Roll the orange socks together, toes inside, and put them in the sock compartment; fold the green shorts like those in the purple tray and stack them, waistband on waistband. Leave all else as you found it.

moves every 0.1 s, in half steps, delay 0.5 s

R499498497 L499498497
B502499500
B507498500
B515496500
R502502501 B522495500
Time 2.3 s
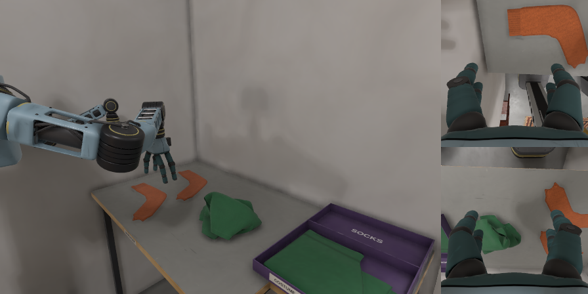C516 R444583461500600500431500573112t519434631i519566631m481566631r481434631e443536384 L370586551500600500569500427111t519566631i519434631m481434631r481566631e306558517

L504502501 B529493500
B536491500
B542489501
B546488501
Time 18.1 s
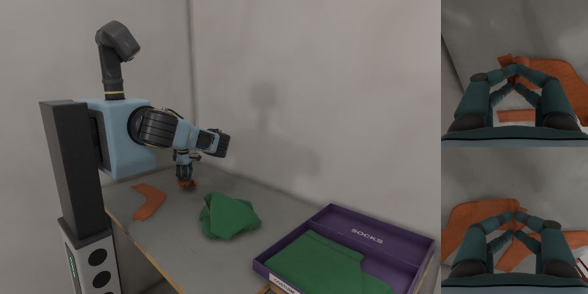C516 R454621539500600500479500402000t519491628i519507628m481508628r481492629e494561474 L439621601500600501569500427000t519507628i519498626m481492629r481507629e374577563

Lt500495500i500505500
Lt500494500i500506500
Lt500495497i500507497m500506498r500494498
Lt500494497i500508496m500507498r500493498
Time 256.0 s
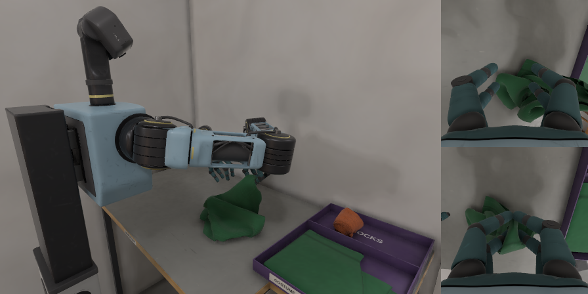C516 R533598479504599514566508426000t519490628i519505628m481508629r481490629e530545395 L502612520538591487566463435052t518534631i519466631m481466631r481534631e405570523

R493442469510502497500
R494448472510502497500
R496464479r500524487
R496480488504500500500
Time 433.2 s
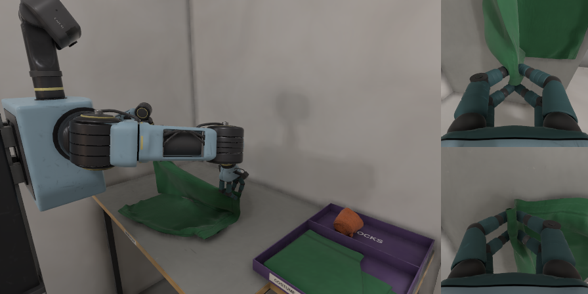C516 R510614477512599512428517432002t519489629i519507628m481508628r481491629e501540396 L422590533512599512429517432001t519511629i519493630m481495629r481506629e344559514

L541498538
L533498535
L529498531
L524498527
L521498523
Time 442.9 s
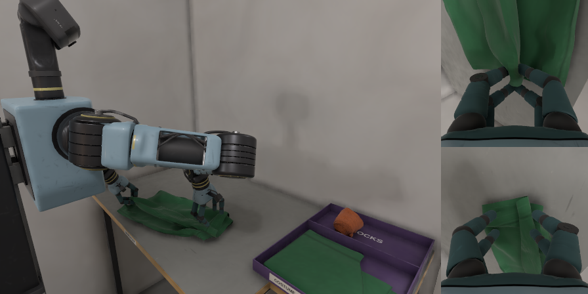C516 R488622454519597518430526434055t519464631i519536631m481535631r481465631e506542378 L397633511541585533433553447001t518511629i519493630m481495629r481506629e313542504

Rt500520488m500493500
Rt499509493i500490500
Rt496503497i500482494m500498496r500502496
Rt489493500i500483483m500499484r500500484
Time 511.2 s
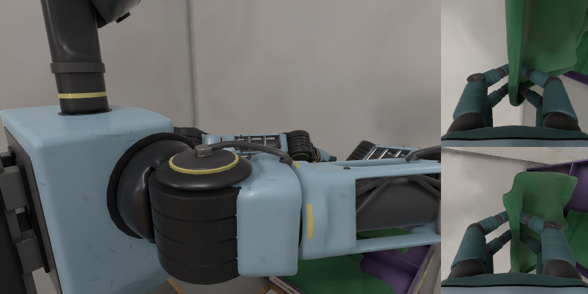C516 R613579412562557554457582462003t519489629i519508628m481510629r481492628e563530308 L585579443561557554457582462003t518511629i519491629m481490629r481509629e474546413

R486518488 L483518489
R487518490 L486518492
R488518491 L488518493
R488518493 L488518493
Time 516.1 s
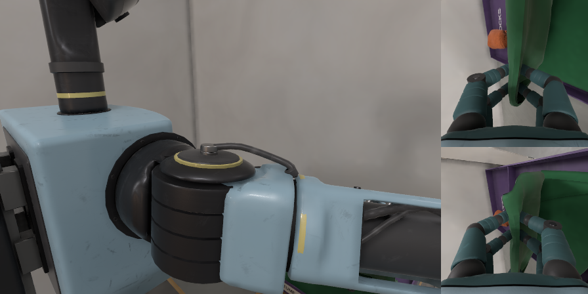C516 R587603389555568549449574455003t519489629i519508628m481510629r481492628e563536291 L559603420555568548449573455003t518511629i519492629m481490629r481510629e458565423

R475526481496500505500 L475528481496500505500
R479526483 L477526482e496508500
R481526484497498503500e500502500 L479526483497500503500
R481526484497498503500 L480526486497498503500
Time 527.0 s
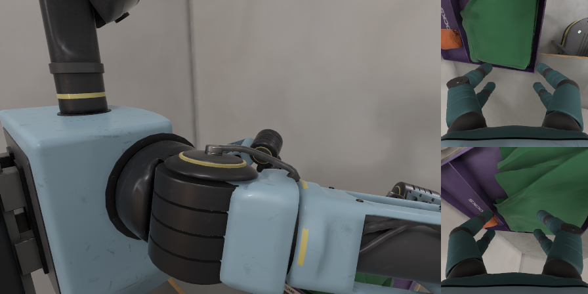C516 R595610391501584555409524465069t519457632i519543631m481542632r481457632e562540294 L538593401523595520429531437069t519543632i519457631m481458631r481542632e460564422

R521532517510506506500
R507518509
hold
hold
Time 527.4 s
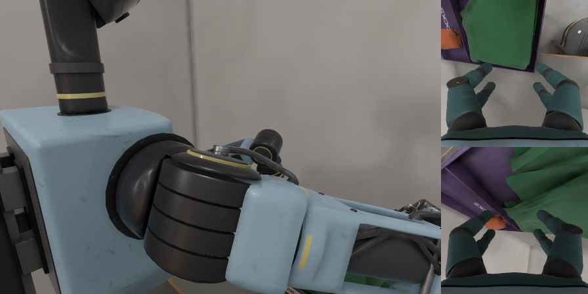C516 R604618398498577564406520473069t519457632i519543631m481542632r481457632e561549304 L538593401523595520429531437069t519543632i519457631m481458631r481542632e460564422

hold
hold
hold
hold
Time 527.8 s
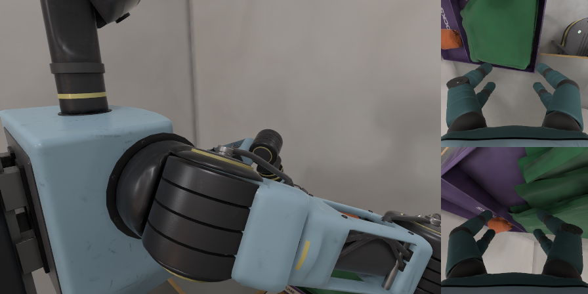C516 R608623401496573568404517476069t519457632i519543631m481542632r481457632e557555314 L538593401523595520429531437069t519543632i519457631m481458631r481542632e460564422

R494496500
hold
hold
R496496499
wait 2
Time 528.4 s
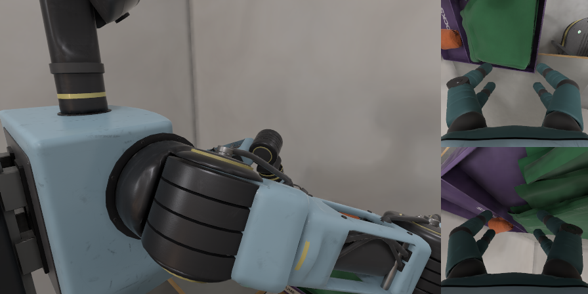C516 R608623401497573568404517477069t519457632i519543631m481542632r481457632e557555315 L538593401523595520429531437069t519543632i519457631m481458631r481542632e460564422

R495498496504500501500t500502500i500496500m500497500r500503500
R495500491507500505500t500509499i500485499m500486499r500514499
R494502487510500506500t500504500i500495500m500496500r500504500
R493502484510498506500t500505500i500495500m500496500r500504500
R493502484512498507500t500505499i500493499m500493499r500507499
R491504484514498508500t500510498i500485497m500484497r500516497
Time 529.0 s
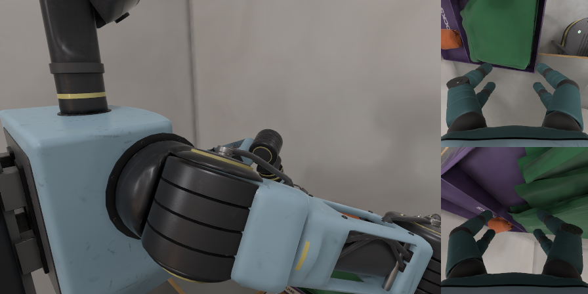C516 R608623401497573568404517477069t519457632i519543631m481542632r481457632e557555314 L538593401523595520429531437069t519543632i519457631m481458631r481542632e460564422

R491504484513498510500t500503500i500496500m500496500r500504500
R491506484513498510500t500511499i500485497m500485497r500515497
R491504484514498508500t500502501i500502502m500502501r500499501
R491504484514498508500t500506499i500492499m500491498r500509498
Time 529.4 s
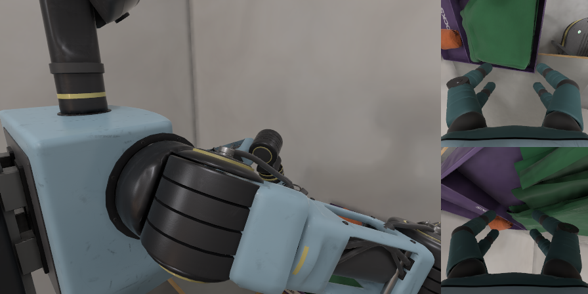C516 R607624399494570572404515477054t519464631i519535631m481535631r481464631e557557313 L538593401523595520429531437069t519543632i519457631m481458631r481542632e460564422

R491504486512498507500t500500501i500504502m500504502r500497502
R492502488510498506500m500503501r500497501
Rt500499501
R493498495
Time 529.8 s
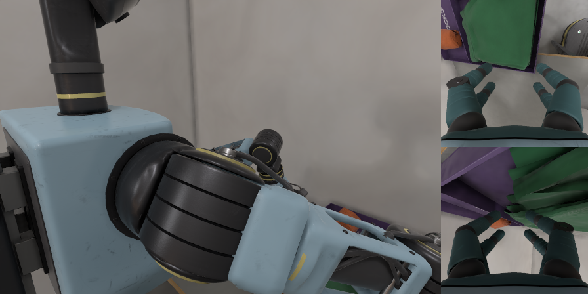C516 R607625397489564577403512477032t519474630i519522629m481522630r481477630e556559312 L538593401523595520429531437069t519543632i519457631m481458631r481542632e460564422

hold
hold
hold
hold
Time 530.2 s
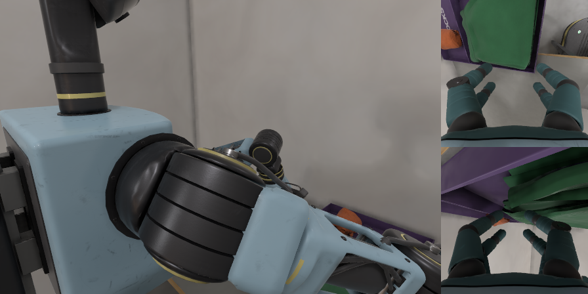C516 R606626395486558581403509477033t519475631i519524631m481524631r481476631e554561313 L538593401523595520429531437069t519543632i519457631m481458631r481542632e460564422

R493482497493498495500t500497500i500503500m500503500r500497500 L496498499t500502500i500498500m500498500r500502500
R489468496488496491500t500495500i500506500m500506500r500495500 L494498498t500503500i500497500m500496500r500504500
R483456493484496487500 L491498496
R478450489483494484500t500495500i500506500m500506500r500495500 L489496496t500504500i500496500m500496500r500504500
R475450488483494484500t500496500r500496500 L489496496
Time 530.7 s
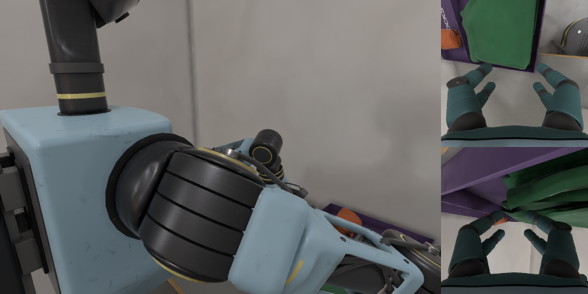C516 R606626395486557581403509477034t519475631i519525631m481525631r481475631e554562313 L538593401523595520429531437069t519543632i519457631m481458631r481542632e460564422

R473448487481492484500t500495500i500505500m500505500r500494500 L490496498t500504500i500496500m500496500r500504500
R471450486479492483500t500496500i500505500m500505500r500495500e516444459 L491498496
R468452483478492480500t500495500i500506500m500506500r500494500e518440466 L489498496t500504500i500496500m500496500r500504500
R465454480478492480500t500495500i500506500m500506500r500494500e513442467 L487498495
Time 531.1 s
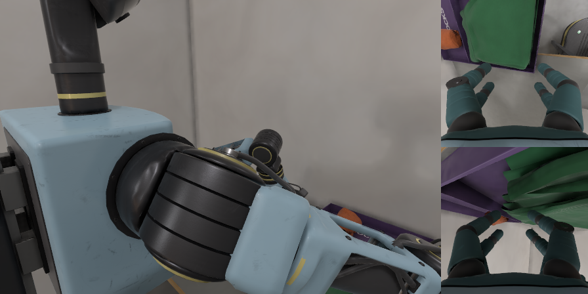C516 R605622394487562578404512475042t519471631i519529631m481529631r481471631e557559306 L538593401523595520429531437074t519545632i519455631m481455631r481545632e460564422

R461454478478492480500t500495500i500505500m500505500r500494500e507452466 L487496495t500504499i500496499m500496499r500504499
R458454475478492480500t500494500i500506500m500506500r500493500e506456470 L487496495501500498500
R457454474478492480500t500495500i500505500m500505500 L487496495t500504500i500496500m500496500r500505500
R452456470477492482500t500493500i500507500m500507500r500493500 L487496495m500497500
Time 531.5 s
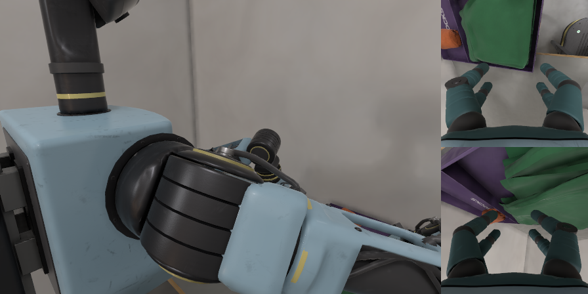C516 R601615392491571570406518470053t519465631i519534631m481534631r481466631e560551297 L537593400523595520429531437081t519549632i519451631m481451631r481549632e459564423

R448456468477492482500i500506500m500506500 L487496495501498498500t500504500i500495500m500495500r500505500
R444458467477492482500t500493500i500508500m500508500r500493500 L487496495r500503500
R441460464476492480500 L487496495503500499500t500503500i500496500m500496500r500504500
R439464463478492480500t500493500i500507500m500507500r500493500 L487496495503500499500
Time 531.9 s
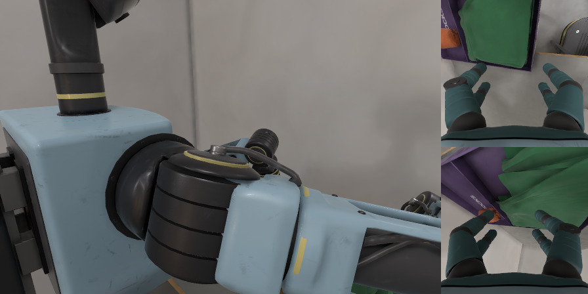C516 R596607388497580561410524463065t519459631i519540631m481540631r481459631e562542290 L535592399523595520429531437089t519553631i519447631m481447631r481552631e458565423

R438466460477492482500i500506500m500506500r500494500 L487496495t500503500i500496500m500496500r500503500
R438470460479492483500t500494500i500507500m500507500r500493500 L487496495501500498500
R438474460479494483500t500494500i500506500m500506500r500494500 L489496496t500503500i500497500m500497500r500503500
R438476460480494486500t500494500i500506500m500506500r500494500 L488496497501500498500e497496507
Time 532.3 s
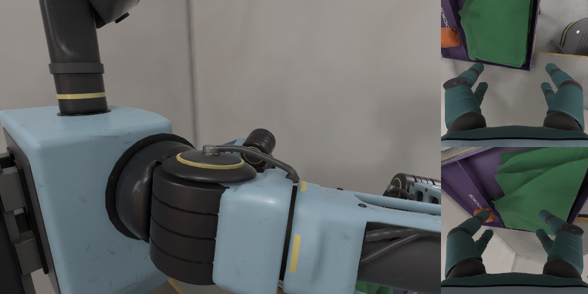C516 R589601383504586550415529456080t519452631i519548631m481548631r481452631e561536285 L533592399524595521429532437098t519558631i519443631m481443631r481557631e458566423

R440480461480494486500t500495500i500506500m500506500r500494500 L488496497t500503500i500497500m500497500r500503500e497490512
R442482462482494486500t500496500r500495500 L488498497i500498500e499486514
R444486463482494486500t500495500i500505500m500505500r500495500 L491498496t500503500i500497500m500497500r500502500e499486513
R444488463483494489500 L491498496501500498500e499486513
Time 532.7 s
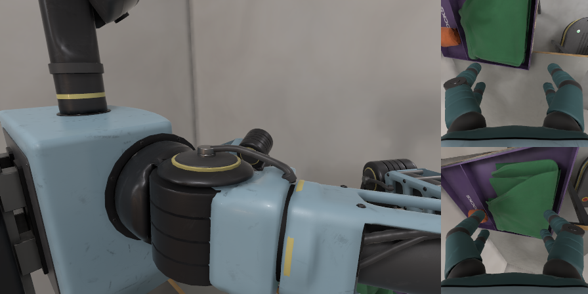C516 R579595376512591540420533449094t519445631i519555632m481555631r481445631e560532280 L532591398525594522429533437106t519561631i519439631m481439631r481561631e457566423

R447490466485494490500 L491496496i500499500r500501500e499484513
R461494474488496493500r500499500
R477496487
hold
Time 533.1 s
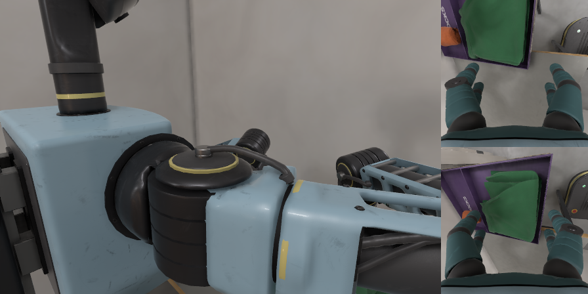C516 R570592369520593531425534444109t519437631i519563631m481563631r481438631e559531276 L530591397525594522430534437111t519564631i519435631m481435631r481564631e456565425

hold
R497498501500500500500
hold
hold
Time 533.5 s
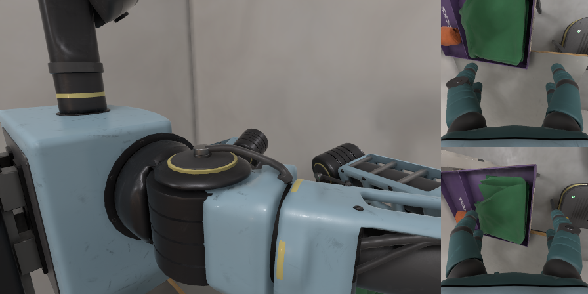C516 R562590363525594524429535439112t519434631i519566631m481566631r481434631e559530275 L529591397526594523430535438111t519567631i519434631m481433631r481566631e456563427

R496500499
hold
hold
hold
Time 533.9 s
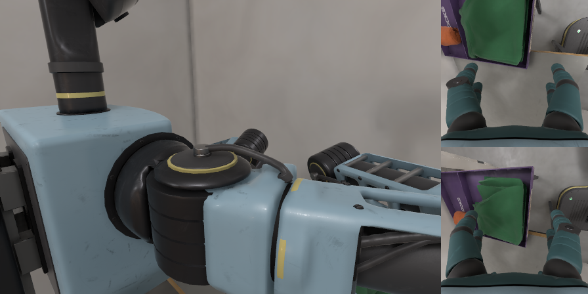C516 R561590363525594522429534438112t519434631i519566631m481566631r481434631e559530275 L529591397526594523430535438111t519567631i519434631m481433631r481566631e456563427

hold
hold
hold
hold
hold
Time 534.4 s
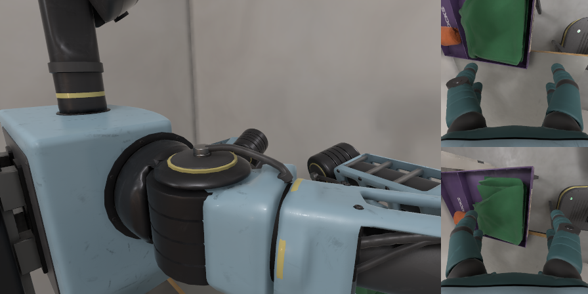C516 R561590363525594523429534438112t519434631i519566631m481566631r481434631e559530275 L529591397526594523430535438111t519567631i519434631m481433631r481566631e456563427

hold
hold
hold
hold
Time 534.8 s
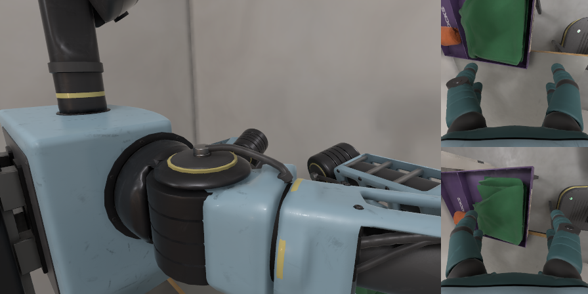C516 R561590363525594523429534438112t519434631i519566631m481566631r481434631e559530275 L529591397526594523430535438111t519567631i519434631m481433631r481566631e456563427

hold
hold
hold
hold
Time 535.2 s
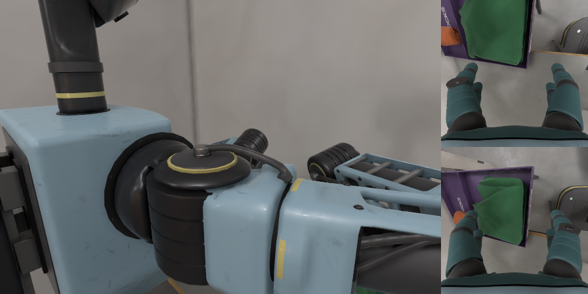C516 R561590363525594523429534438112t519434631i519566631m481566631r481434631e559530275 L529591397526594523430535438111t519567631i519434631m481433631r481566631e456563427

done
